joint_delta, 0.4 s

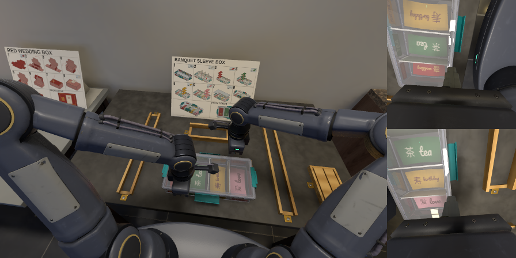R joints 12 40 46 103 -49 69 -34, 433 -90 85, -1 -1 -100, 100 2 -1, 0. L joints 3 22 48 131 -39 56 -16, 269 71 86, 1 1 -100, -100 -2 -1, 0. Torso joints 444. Base. Camera 50 10 655, 65 9 -76, 13 -99 0

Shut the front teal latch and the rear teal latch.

R390591490398478534562500 L337603486442481518657501 B500500500
